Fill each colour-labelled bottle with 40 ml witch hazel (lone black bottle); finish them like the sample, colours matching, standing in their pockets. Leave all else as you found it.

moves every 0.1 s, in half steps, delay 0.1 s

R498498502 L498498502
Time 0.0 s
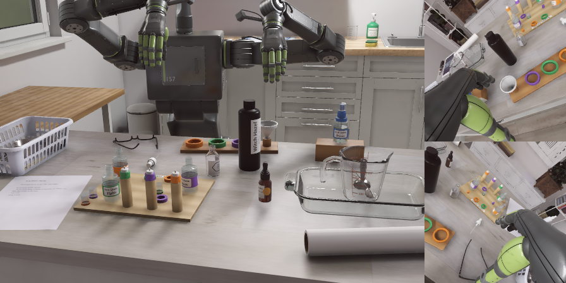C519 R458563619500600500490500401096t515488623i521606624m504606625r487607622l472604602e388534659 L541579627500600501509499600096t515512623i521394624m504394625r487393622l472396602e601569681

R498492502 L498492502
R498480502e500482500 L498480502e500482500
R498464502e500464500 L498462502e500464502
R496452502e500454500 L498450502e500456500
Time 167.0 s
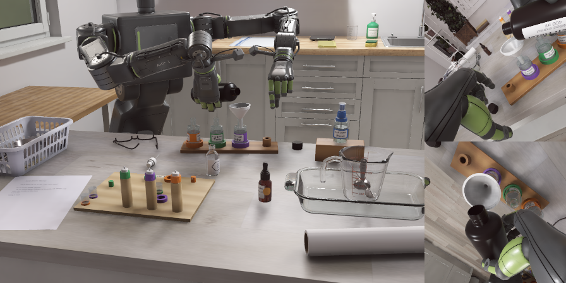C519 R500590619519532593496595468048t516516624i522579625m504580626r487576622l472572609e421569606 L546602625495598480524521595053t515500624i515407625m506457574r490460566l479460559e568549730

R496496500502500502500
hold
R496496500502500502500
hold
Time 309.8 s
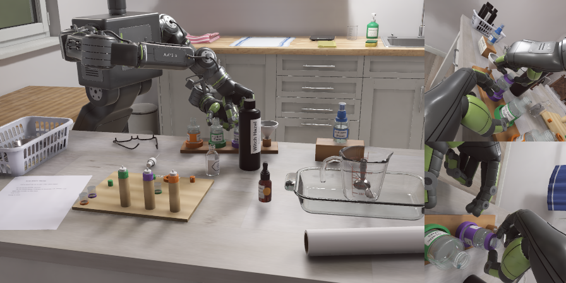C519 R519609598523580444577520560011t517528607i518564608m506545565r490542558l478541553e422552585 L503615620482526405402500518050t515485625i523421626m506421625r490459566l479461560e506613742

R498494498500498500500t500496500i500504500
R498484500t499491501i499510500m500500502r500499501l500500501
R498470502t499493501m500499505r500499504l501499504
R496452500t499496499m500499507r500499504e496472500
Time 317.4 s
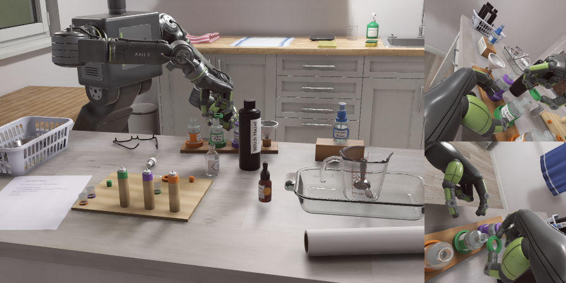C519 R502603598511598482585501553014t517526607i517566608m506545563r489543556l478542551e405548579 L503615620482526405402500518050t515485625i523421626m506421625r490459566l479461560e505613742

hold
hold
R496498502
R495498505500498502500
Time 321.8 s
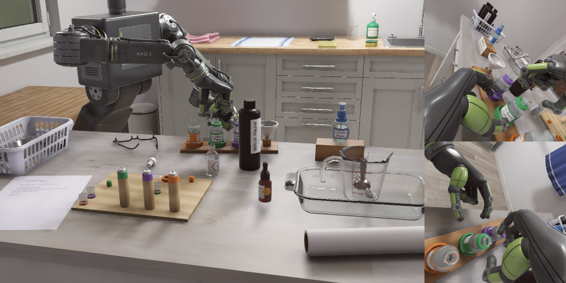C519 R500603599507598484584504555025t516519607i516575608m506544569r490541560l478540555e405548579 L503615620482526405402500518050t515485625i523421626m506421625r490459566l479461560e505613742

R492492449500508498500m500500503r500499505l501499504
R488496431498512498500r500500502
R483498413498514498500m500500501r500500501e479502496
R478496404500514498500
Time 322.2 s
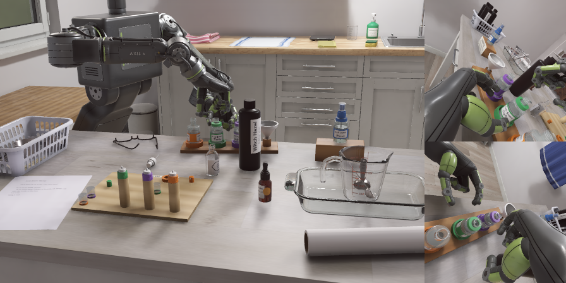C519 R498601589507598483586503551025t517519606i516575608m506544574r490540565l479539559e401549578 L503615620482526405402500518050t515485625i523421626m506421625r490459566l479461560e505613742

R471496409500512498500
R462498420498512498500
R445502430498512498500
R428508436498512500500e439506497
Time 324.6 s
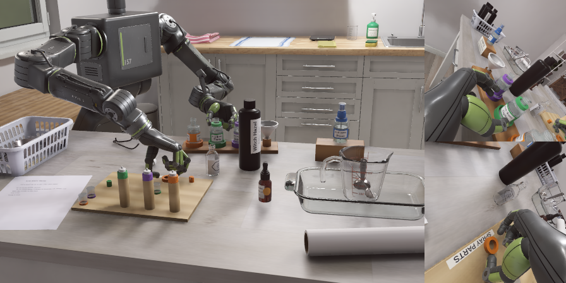C519 R467627540505598480597500522025t517519606i516575608m506544574r490541566l479539559e378561578 L503615620482526405402500518050t515485625i523421626m506421625r490459566l479461560e505613742

hold
hold
hold
R500500502
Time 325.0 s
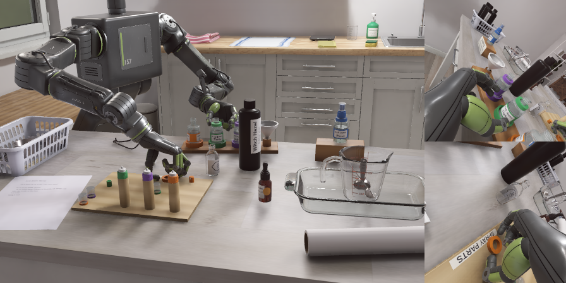C519 R467628540505598480597500522025t517519606i516575608m506544574r490541566l479539559e379562578 L503615620482526405402500518050t515485625i523421626m506421625r490459566l479461560e505613742

R500502502
hold
hold
hold
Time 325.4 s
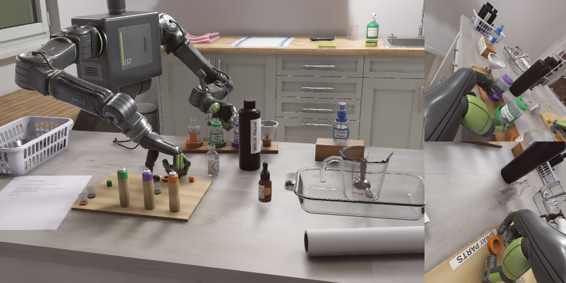C519 R467628540505598480597499522025t517519606i516574607m506544574r490541566l479539559e379562578 L503615620482526405402500518050t515485625i523421626m506421625r490459566l479461560e505613742

hold
hold
hold
hold
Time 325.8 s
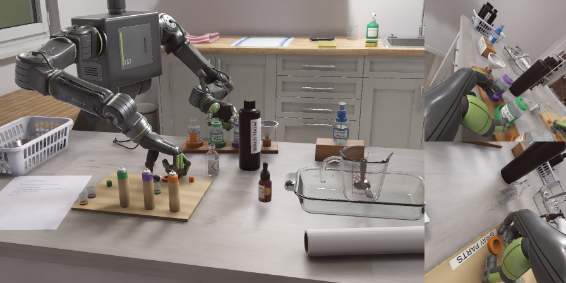C519 R467629540505598480597499522025t517519606i516574607m506544574r490541566l479539559e379562578 L503615620482526405402500518050t515485625i523421626m506421625r490459566l479461560e505613742

hold
Ri500501501
Rt500504500i500496501
Rt500505500
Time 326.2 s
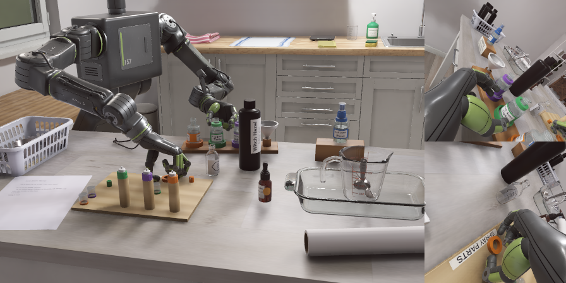C519 R467629540505598480597499522025t517519606i516574607m506544574r490541566l479539559e379562578 L503615620482526405402500518050t515485625i523421626m506421625r490459566l479461560e505613742

Ri500495500
Ri500495500
R496500502500498502500t501502500i501495500
Rt501502500i501495500
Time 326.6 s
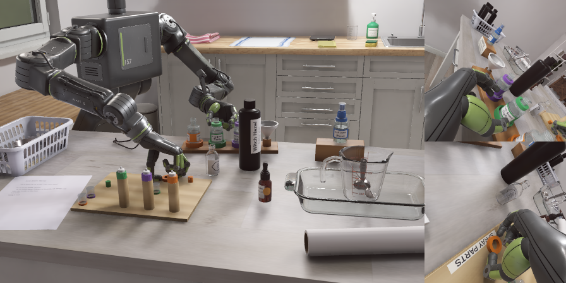C519 R467628540505598480597499522018t516524607i517570608m506544574r490541566l479539559e379562578 L503615620482526405402500518050t515485625i523421626m506421625r490459566l479461560e505613742

Rt501503500i501495500
R498498502498498500500t500499500i500499500
Rt499502499i500497499m500500499r500500499l500500499
Rt500505498i501495498m500500497r500500497l501500497
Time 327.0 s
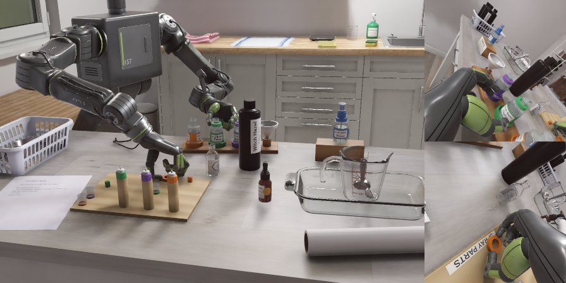C519 R467628540505598480597500524015t517525607i517567608m506544574r490541566l479539559e379562578 L503615620482526405402500518050t515485625i523421626m506421625r490459566l479461560e505613742

R498498502500498500500t500506498i501494498
R498488502t500507498i501492498m500500497r500500497l501501497
R501474506t501507498m500500497r500500497l501501497
R507464523m500500497
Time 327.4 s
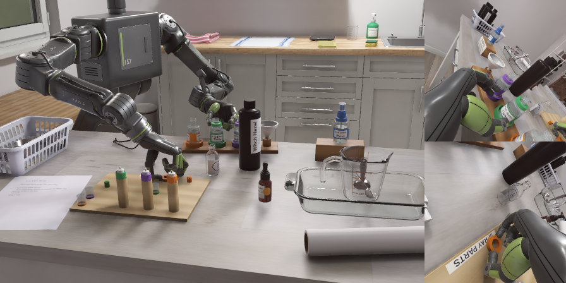C519 R467628540505598480597500525014t517526606i518566607m506544572r490541563l479539557e379562578 L503615620482526405402500518050t515485625i523421626m506421625r490459566l479461560e505613742

R514462545i501492497m500500497r500500497l500500498e492476499
R514470547m500500497r500501497l500500498
R511478539500498500500
R509482541500496500500m500500497r500501497l500501498
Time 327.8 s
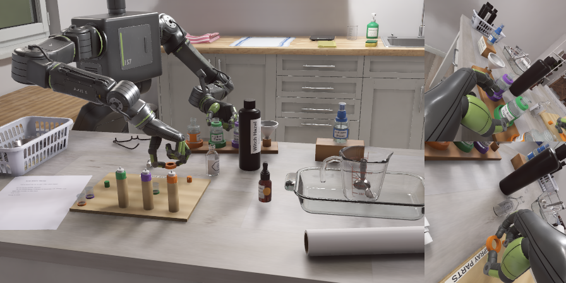C519 R469621547505598480597500525013t518526607i517566608m506544567r490541559l479540553e377558578 L503615620482526405402500518050t515485625i523421626m506421625r490459566l479461560e505613742

R512478551500492500500
R519472570500488500500
R527464589500488500500m500501498r500501499l500501499
R531462603500488500500
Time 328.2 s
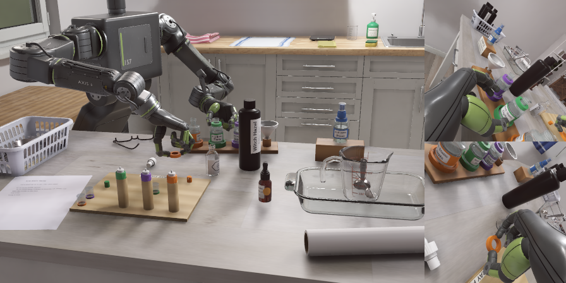C519 R471618556506598480596500529013t518526607i517566608m506544565r490542557l478541551e376556578 L503615620482526405402500518050t515485625i523421626m506421625r490459566l479461560e505613742

R531462605500488500500e516482498
R529464605500488500500e528478499
R529464605502488498500e532482498
R526468598502490500500e532488498
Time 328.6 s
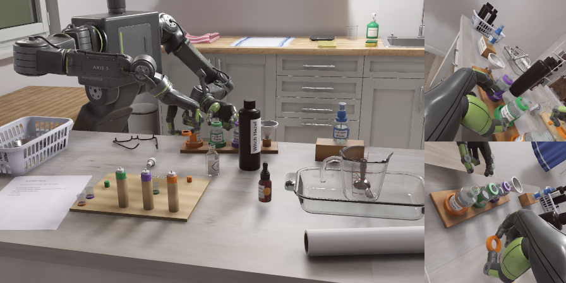C519 R479609580509598480592500539014t518526607i517566608m506545563r490542556l478542551e380552577 L503615620482525405402500518050t515485625i523421626m506421625r490459566l479461560e505613742

R525468588500490500500e538480499
R518478566500492500500
R511484543
R505492522
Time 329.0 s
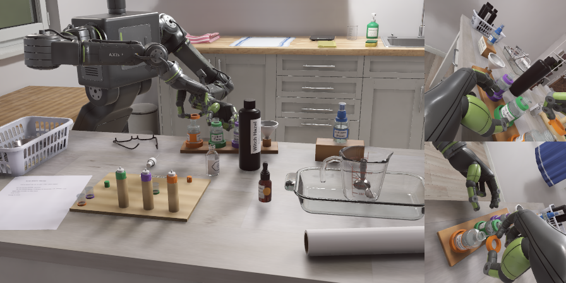C519 R484604597510598481589499545014t518526607i517566608m506545563r490542556l478542551e387549577 L503615620482526405402500518050t515485625i523421626m506421625r490459566l479461560e505613742

hold
R500496502500498500500
hold
hold
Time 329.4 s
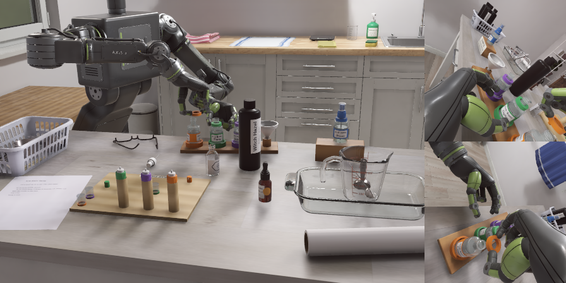C519 R486603601510598482589499546014t518526607i517566608m506545563r490542556l478542551e388549577 L503615620482526405402500518050t515485625i523421626m506421625r490459566l479461560e505613742

R499500504
R497502506
R493502507
R491504507
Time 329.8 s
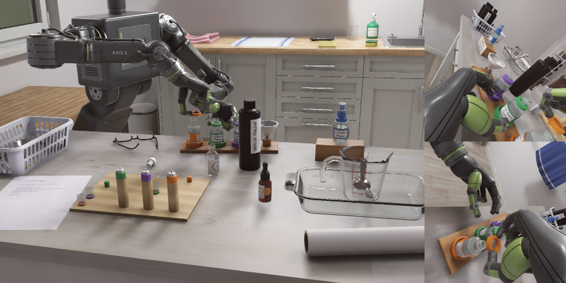C519 R485603601510598482589499546014t518526607i517566608m506545563r490542556l478542551e388549577 L503615620482526405402500518050t515485625i523421626m506421625r490459566l479461560e505613742

R491504509
R493504509t499506498i502492496r500501499
R493504507
R495504505
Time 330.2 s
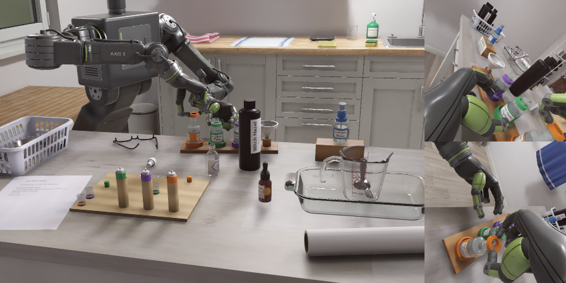C519 R484604603510598482589499546014t518526607i517566608m506545563r490543556l478542551e387549577 L503615620482526405402500518050t515485625i523421626m506421625r490459566l479461560e505613742

R499502504
R500502502
R500504502
R500506502
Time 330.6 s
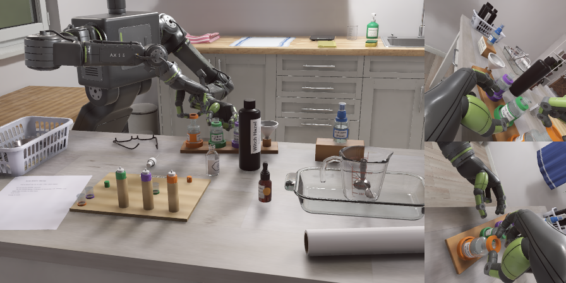C519 R483605603510598482589499546014t517526607i518566608m506545563r490543556l478542551e387550577 L503615620482526405402500518050t515485625i523421626m506421625r490459566l479461560e505613742

R499508504
R499508504
R498508502
R500510502
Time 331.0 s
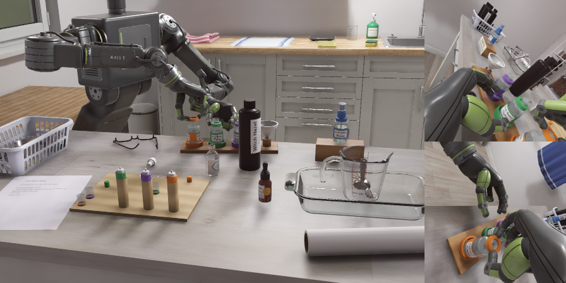C519 R483608603510598482589499546014t517526607i518566608m506545563r490543556l478542551e387551577 L503615620482526405402500518050t515485625i523421626m506421625r490459566l479461560e505613742

R500510502
R498508502
R499508504
R499506504
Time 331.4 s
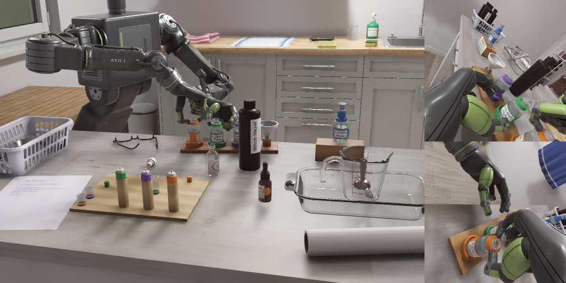C519 R483610603510598482589499546014t517526607i518566608m506545563r490543556l478542551e387552577 L503615620482526405402500518050t515485625i523421626m506421625r490459566l479461560e505613742

hold
hold
R500498500i501493497
R500498498t500502499i500497499
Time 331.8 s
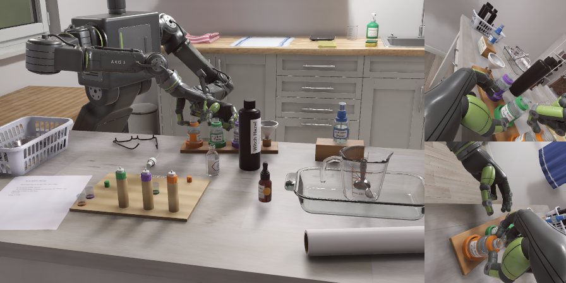C519 R483611603510598482589499546014t517526607i518566608m506545563r490543556l478542551e387552577 L503615620482526405402500518050t515485625i523421626m506421625r490459566l479461560e505613742

Rt500499500i500501500
R500496502500498500500t500497500i500503500
R500488502t499494501i500504500
R500476502t499492500i499508499m500499504r500498504l500499503
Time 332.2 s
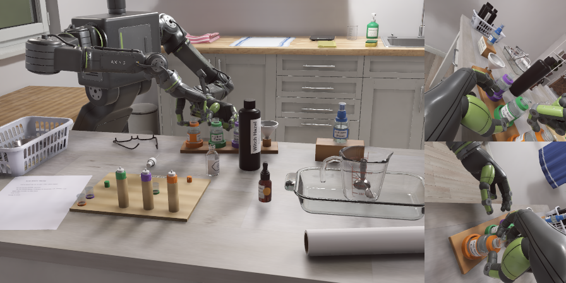C519 R483611602510598482588499547016t517525607i518568608m506545563r490543556l478542551e387552577 L503615620482526405402500518050t515485625i523421626m506421625r490459566l479461560e505613742

R498460502t499495499i498506499m500498507
R499450504t500498499m500498508r500498507l501498506
R500456504m500500506l501499503
R500470502t500501500m500501504
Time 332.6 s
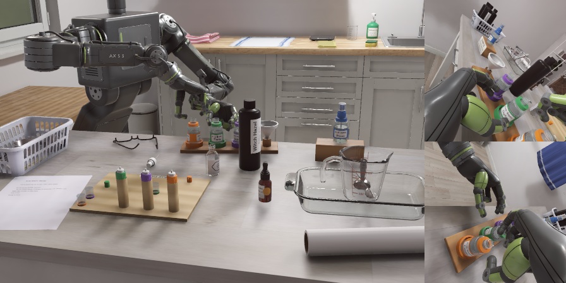C519 R483605602511598482588499547025t516518607i516575608m506543568r490541559l478540553e386550577 L503615620482526405402500518050t515485625i523421626m506421625r490459566l479461560e505613742

R500484502m500501503r500500502l500500502
Ri500499500r500500502
hold
Rr500500502l500500502
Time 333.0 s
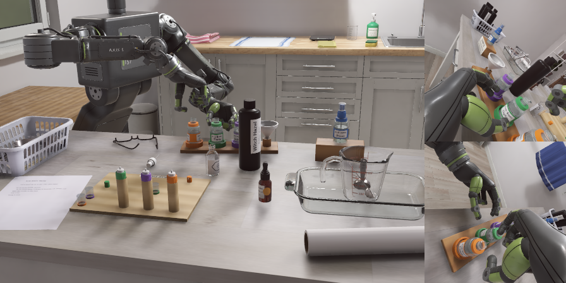C519 R483600602510598482588499547025t516519606i516575607m506544574r490541564l478539557e386549577 L503615620482526405402500518050t515485625i523421626m506421625r490459566l479461560e505613742

hold
Rt501498504i500504506m500500504
Rt503491513i501513515m499504522
Rt502480517i503524516m498526543
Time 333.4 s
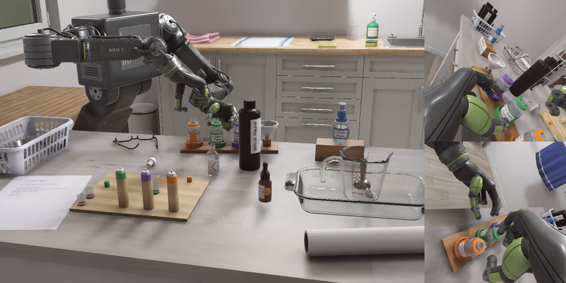C519 R483600602510598482588499547025t516519607i516575609m506544575r490541566l478539559e386549577 L503615620482526405402500518050t515485625i523421626m506421625r490459566l479461560e505613742

Rt499473512i505525510m499552545
Rt497479504i505514503m500556528
Ri505506500m502537508
Rt498495499i503502500m502518500
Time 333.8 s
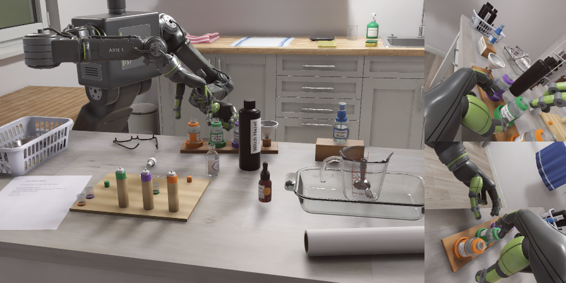C519 R483600602510598482588499547088t517493624i521604625m505589626r490541566l478539559e386549577 L503615620482526405402500518050t515485625i523421626m506421625r490459566l479461560e505613742

hold
hold
hold
R497496492500506500500t500505501i500493501m500494499e496494500 L506494503
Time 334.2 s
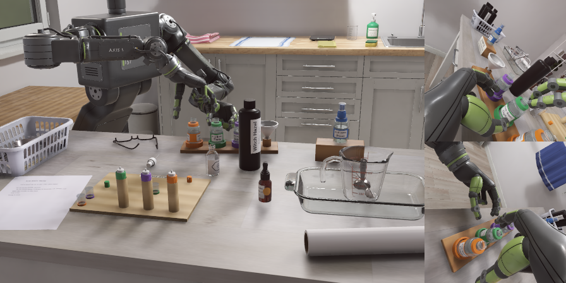C519 R483600602510598482588499547096t515488623i524605624m507606626r490541566l478539559e386549577 L503615620482526405402500518050t515485625i523421626m506421625r490459566l479461560e505613742

R493494477500512500500t500512501i500484501m500488499e484494500 L518488502
R488490451502522498500t500514501i500485501m500488500e474498501 L538482499
R484490431504530500500t500513500i500488500m500487500 L554484497
R479488414506540499500t500512500i500488500m500487500 L560496497
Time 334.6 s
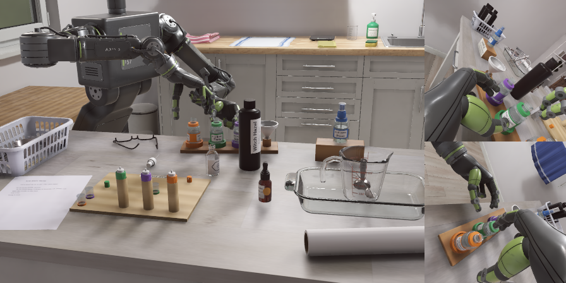C519 R482600598510598482591499541085t515496624i524594625m507598625r490541566l478539559e383548577 L506614620482526405402500518050t515485625i523421626m506421625r490459566l479461560e507611743

R476488404506546499500t500513500i500488500m500488500 L558512499
R476488402506544497500t500513500i500488500m500488500 L542514501e498504502
R476490404506542497500t500512500i500495500m500488500 L525510503e492510501
R476490404504540500500i500495500m500495500 Le492508499
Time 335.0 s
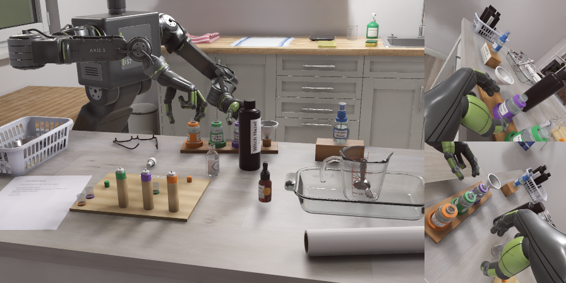C519 R477597576505599485600496508050t515513624i524578625m507581625r490541566l478539559e375549578 L520615619482525405402500518050t515485625i523421626m506421625r490459566l479461560e509609744

R476492400504540500500t500502500m500495500 L502498502
R478494400506540499500t500498500i500499500m500500501
R477496398506542499500t500503500i500498500m500497500r500500499e506498499
R475498398504540500500t500502500i500499500m500499500r500499500e510494499
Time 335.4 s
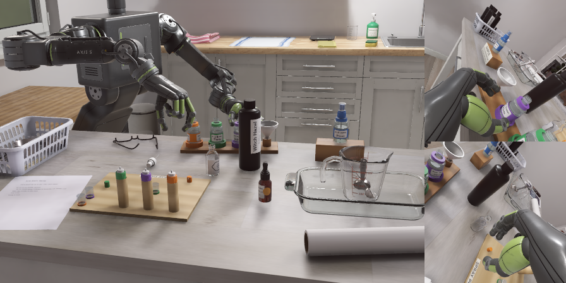C519 R471596554502599489597496477038t515519624i523573625m506573625r490541566l478539559e373550579 L521616619482525405402500518050t515485625i523421626m506421625r490459566l479461560e508610744

R476498400504540500500t500505499i500497499m500497499e516496498
R476500402504540498500t501500500i501500500m499500500e520498498
R476502406504540498500t500499500i500501500m500501500
R476502404504542500500m500501500
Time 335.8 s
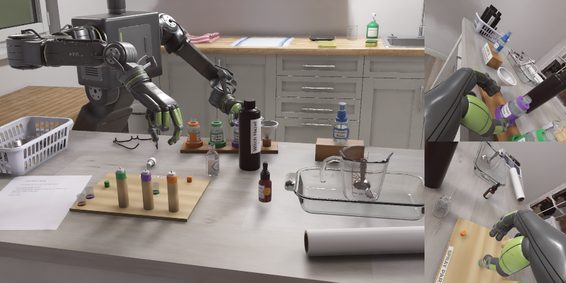C519 R465597531500600493586497448033t515523624i524571625m506572625r490540566l478539559e376549578 L521616619482526405402500518050t515485625i523421626m506421625r490459566l479461560e508610744

R476504402504546500500
R479504410504542500500
R482504420504536500500
R487500445502526500500
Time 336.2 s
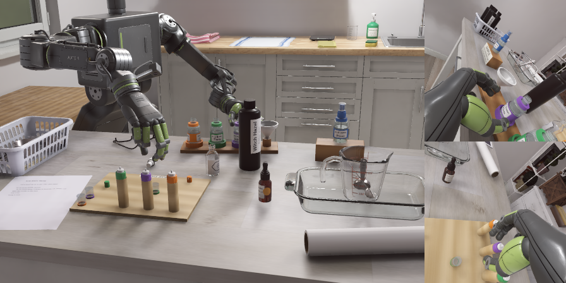C519 R460598512499600498567499426036t515521624i524573625m506573625r490540566l478539559e385549577 L521616619482526405402500518050t515485625i523421626m506421625r490459566l479461560e508610744

R492500469500516500500
R497498488
hold
R500496504
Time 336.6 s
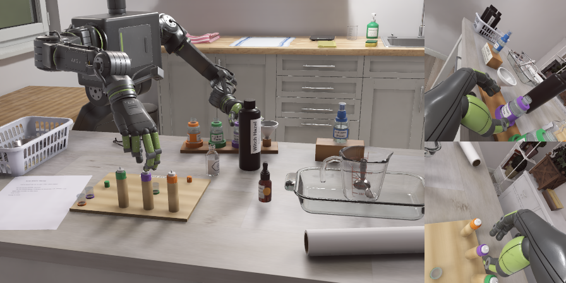C519 R458599501499600500554500416036t515521624i523573625m506573625r490540566l478539559e393550577 L521616619482526405402500518050t515485625i523421626m506421625r490459566l479461560e508610744

hold
R500498504
R499504506
R499510510
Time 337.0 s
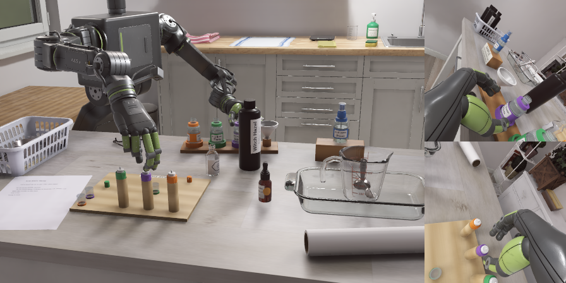C519 R458599501499600500554500416036t515521624i523573625m506573625r490540566l478539559e393550577 L521616619482526405402500518050t515485625i523421626m506421625r490459566l479461560e508610744

R497520510
R497528508
R497526506e500506500
R499516504
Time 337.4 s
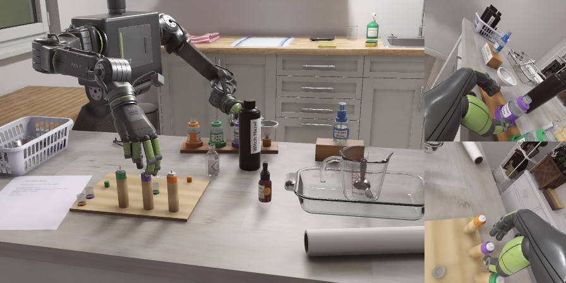C519 R458603502499600500554500416036t515521624i523573625m506573625r490540566l478539559e391552577 L521616619482526405402500518050t515485625i523421626m506421625r490459566l479461560e508610744

R500504502500500498500
R500500504
hold
hold
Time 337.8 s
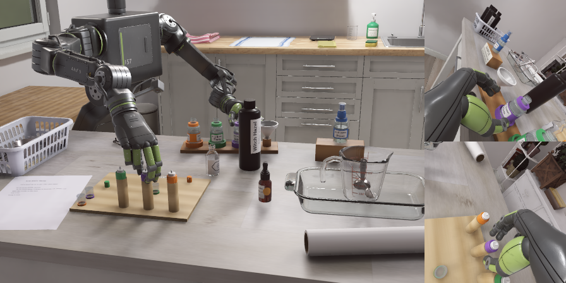C519 R458606502500600500554500416036t515521624i523573625m506573625r490540566l478539559e391552577 L521616619482525405402500518050t515485625i523421626m506421625r490459566l479461560e508610744

hold
hold
R499496504
hold
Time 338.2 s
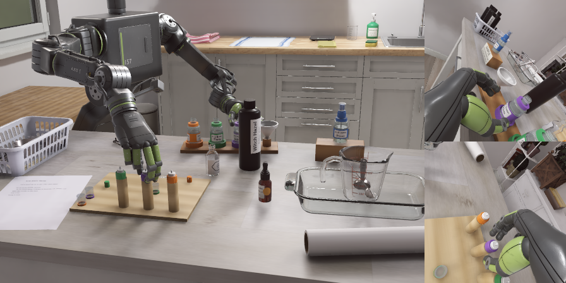C519 R458606502500600500554500416036t515521624i523573625m506573625r490540566l478539559e391552577 L521616619482526405402500518050t515485625i523421626m506421625r490459566l479461560e508610744

hold
Rt500505500i500495500m500496500
hold
Ri500495500m500496500
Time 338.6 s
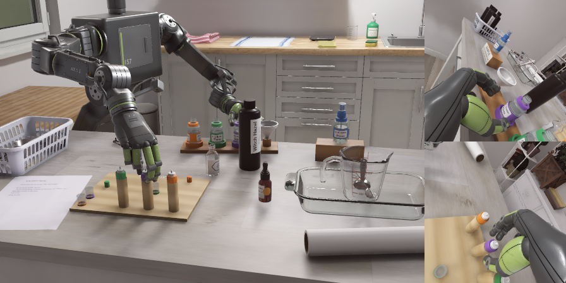C519 R458606502500600500554500416035t515522624i523572625m506572625r490540566l478539559e391552577 L521616619482526405402500518050t515485625i523421626m506421625r490459566l479461560e508610744

R499496504500498500500t500504500i500495500m500496500
Rt500503500i500495500m500496500
Rt500504500i500495500m500496500
R500496504500498500500t500504500i500495500m500496500
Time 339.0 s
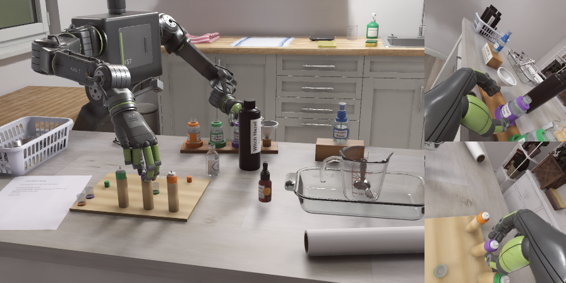C519 R458606502500600500555500416023t515527624i524565625m506566625r490540566l478539559e391552577 L521616619482526405402500518050t515485625i523421626m506421625r490459566l479461560e508610744

R500494504t500504500i500495500m500496500
R500484504t500499500i500500499m500496500
R499468504i500501499m500495500
R499444504t500506498i499496499m500499499
